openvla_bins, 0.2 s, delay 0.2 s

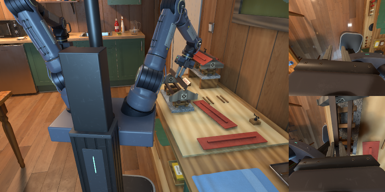R 211 -124 1205, -35 86 36, 92 26 29, 14. L -476 -207 1171, 1 90 44, 99 3 -10, 29. Base. Camera 610, -1 -90 -44

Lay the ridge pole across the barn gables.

129 129 128 129 131 122 0 128 128 128 128 128 128 67 128 128 128
